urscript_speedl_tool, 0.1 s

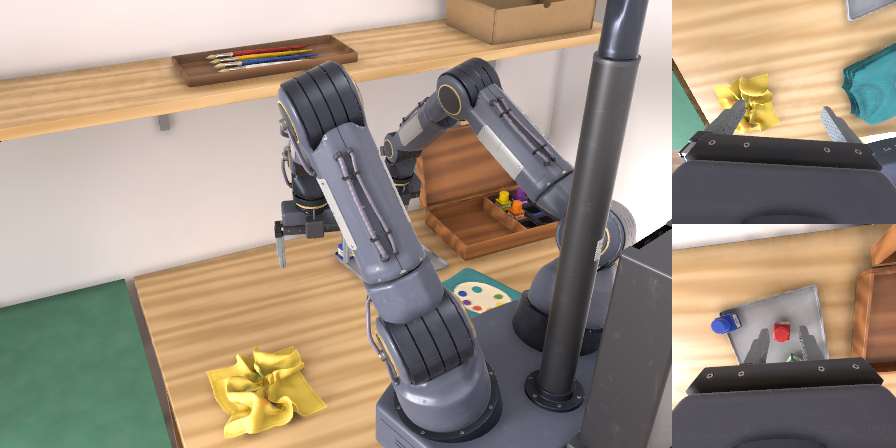R 117 863 1466, -9 97 22, 92 0 38, 42. L -56 730 1097, -1 100 7, 99 0 12, 110. Base. Camera 962, -1 51 86, 100 2 0

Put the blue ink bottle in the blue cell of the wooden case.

speedl(in_tool([0.010, -0.265, 0.006, 0.06, 0.00, -0.09]), a=5) # right
rq_move(157) # right
speedl(in_tool([0.000, 0.000, 0.000, 0.00, 0.00, 0.00]), a=5) # left
rq_move(0) # left
set_base([0.000, 0.000, 0.00])
